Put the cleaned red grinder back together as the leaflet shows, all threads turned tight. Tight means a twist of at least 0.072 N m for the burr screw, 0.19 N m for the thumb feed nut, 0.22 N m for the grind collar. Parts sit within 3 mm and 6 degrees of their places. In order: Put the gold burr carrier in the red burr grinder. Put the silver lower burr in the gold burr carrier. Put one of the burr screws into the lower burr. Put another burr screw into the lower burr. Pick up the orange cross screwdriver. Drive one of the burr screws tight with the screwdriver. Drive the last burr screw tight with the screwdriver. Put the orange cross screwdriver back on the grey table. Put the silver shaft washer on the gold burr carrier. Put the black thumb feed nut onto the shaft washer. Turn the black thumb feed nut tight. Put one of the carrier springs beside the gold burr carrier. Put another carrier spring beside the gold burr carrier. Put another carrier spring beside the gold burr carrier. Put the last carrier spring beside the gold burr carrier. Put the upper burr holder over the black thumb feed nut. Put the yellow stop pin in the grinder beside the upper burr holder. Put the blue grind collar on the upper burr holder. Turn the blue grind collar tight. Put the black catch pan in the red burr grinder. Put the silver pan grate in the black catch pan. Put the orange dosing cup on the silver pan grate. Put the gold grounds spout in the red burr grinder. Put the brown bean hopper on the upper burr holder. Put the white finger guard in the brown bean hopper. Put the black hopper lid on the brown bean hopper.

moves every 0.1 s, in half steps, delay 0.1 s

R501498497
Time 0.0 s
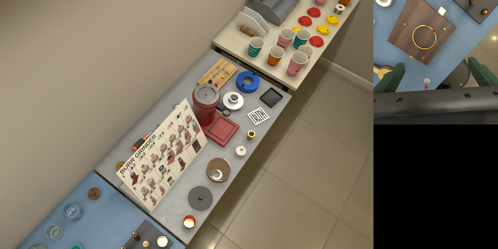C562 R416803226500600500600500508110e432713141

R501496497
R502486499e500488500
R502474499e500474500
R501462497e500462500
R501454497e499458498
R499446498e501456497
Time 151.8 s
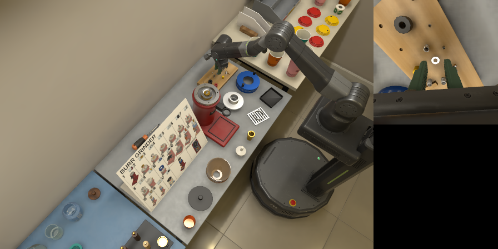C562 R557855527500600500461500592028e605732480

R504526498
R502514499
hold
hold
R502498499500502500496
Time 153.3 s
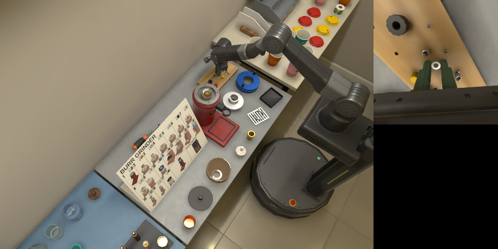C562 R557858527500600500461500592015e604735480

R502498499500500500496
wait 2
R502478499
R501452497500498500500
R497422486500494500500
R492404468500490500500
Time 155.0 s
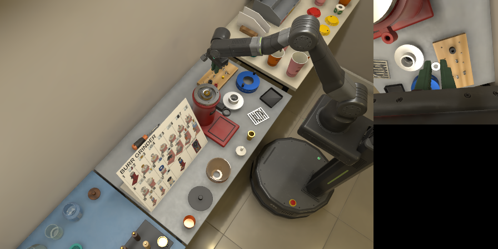C562 R542799483501600500432500574014e616696447

R468434392498482501500
R467446391498482501500
R468472397500484500500
R472500408500486500500
R483522441498490501500
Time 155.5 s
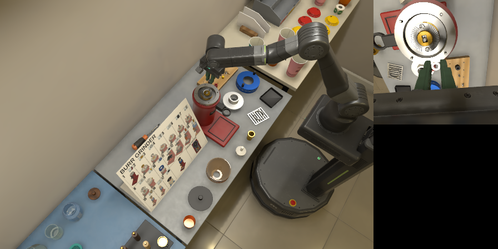C562 R534789455501600501422500562014e616694433

R494532476
R503522496498498501500
hold
R503498501
hold
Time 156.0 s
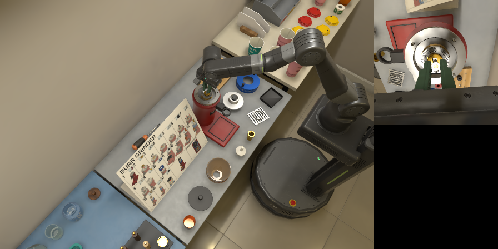C562 R533794452500600500420500560014e614695432

hold
hold
R504498500
R505498502
hold
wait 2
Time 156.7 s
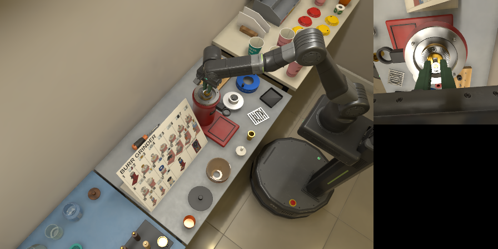C562 R533794452500600500420500560014e614695432

R502500499
R504504498
R504506500
R504508500
R503508501
R503510501
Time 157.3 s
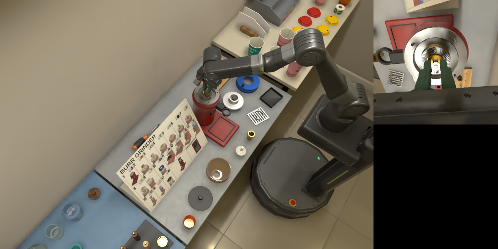C562 R533796452500600500420500560014e614696432

R503508501
R504508500
R503508501
R503506501
hold
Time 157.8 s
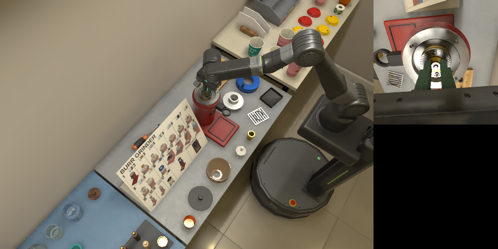C562 R533799452500600500420500560014e613697432

hold
R503498501502500499510
R502498499502500499509
hold
hold
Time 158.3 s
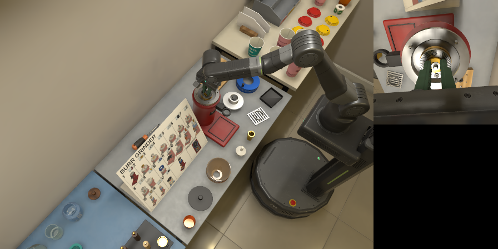C562 R533799452501600500420500560024e613697431

R503496501
R504480500
R504466500
R503472501
hold
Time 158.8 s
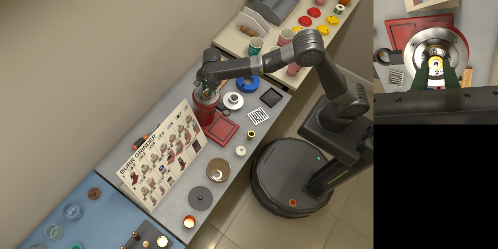C562 R533794452501600500420500560023e614695431

hold
hold
R506480508499500503515
R508466520
R514470552500500500500
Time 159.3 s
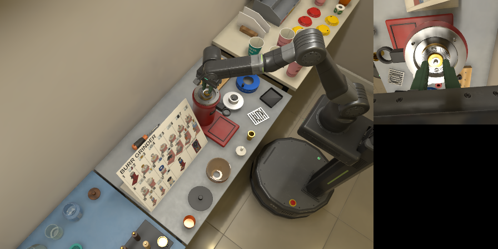C562 R533792453500600500420500560023e616694432

R519490583
R523516603
R525538609
R524556607
R524564602
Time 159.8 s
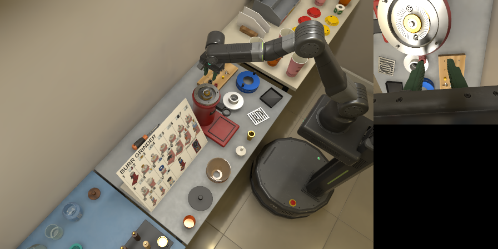C562 R538795477500600500420500560038e614697445

R522574594
R521580588
R518590581
R518596572
R515604560
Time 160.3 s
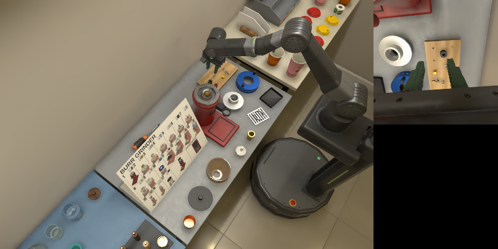C562 R543817501501600500420501560038e608710460

R512606548501500502500
R508604532
R506592520
R505568509
R504544503
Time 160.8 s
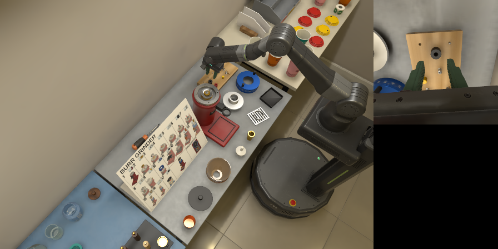C562 R545845511500600500420500560038e601726468

R502522499
hold
hold
hold
hold
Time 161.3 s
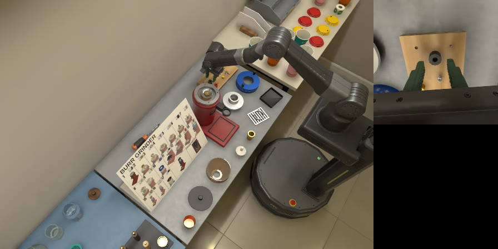C562 R545848511500600500420500560038e601728468

R504516498
R504532498
R504536498
R502526499
R502514499
hold
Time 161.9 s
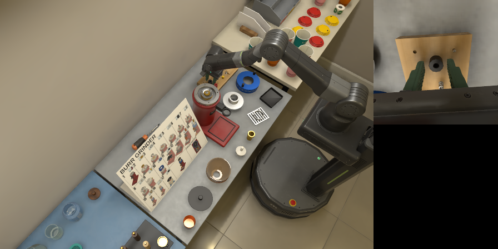C562 R545856510500600500420500560038e599733469

hold
R503498501500500500462
hold
hold
hold
hold
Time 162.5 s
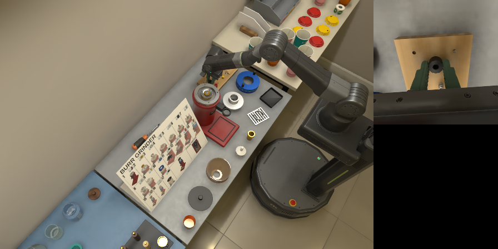C562 R545856510500600500420500560023e599733469

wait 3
R502476499500498500500
R501450497500494500500
R501418493500482500500
R500396487500470500500
R495380473500458500500
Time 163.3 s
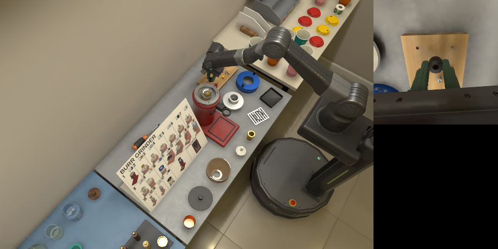C562 R545843510500600500415500552023e603722466

R493378456500448500500
R490382442500442500500
R489386431499438498500
R486392422499436498500
R483398416500434500500
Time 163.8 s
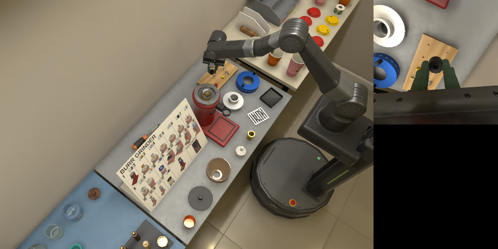C562 R542809493500600500400500498023e611703454

R484406409500434500500
R483412403500434500500
R481422395498434501500
R479436391497436499500
R480466393499442498500
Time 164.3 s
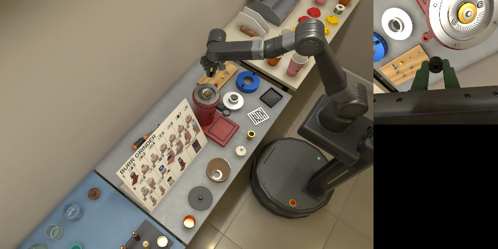C562 R536788467500600500420500440023e617693438

R481496404500448500500
R490520438498464501500
R498530474498482501500
R503522496498492501500
hold
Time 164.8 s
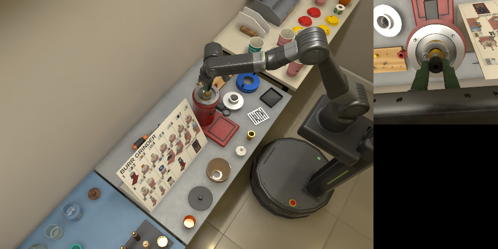C562 R533791452500600500440500420023e615694432

R503498501
hold
R503500501
R503502501
R502506499
R502508499
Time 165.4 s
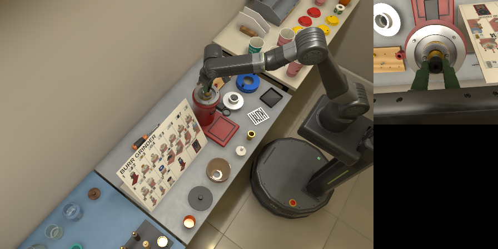C562 R533792452500600500440499420023e615695432

R504508500
R504506500
R503506501
R503506501
R503504501
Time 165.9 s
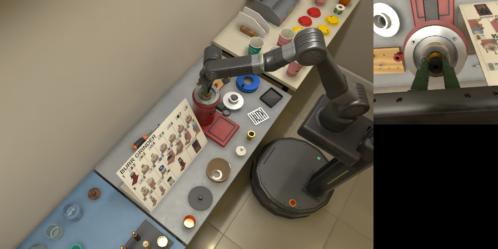C562 R533795452500600499440499420023e614695432

hold
hold
R503500501501550502500
R503500501501600502500
R503500501500620500500
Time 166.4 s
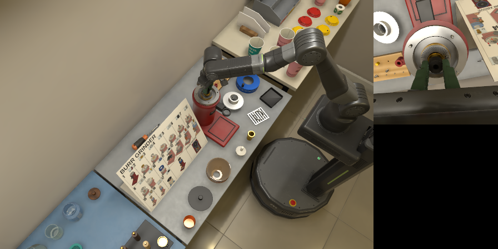C562 R533795452500600500411500455022e614695432

R503500501500622500500
R503500501500622500500
R503500501500622500500
R503500501500620500500
R504500500500620500500
